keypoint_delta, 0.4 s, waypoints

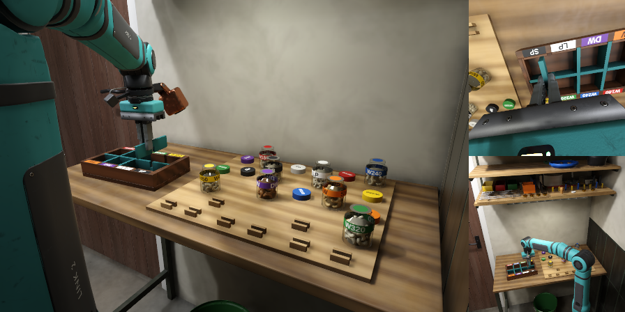R -247 226 794, 0 100 -1, -91 1 41, 7. Camera 331, -1 31 95, 100 2 0

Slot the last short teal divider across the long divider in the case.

R491517508492499504504499500
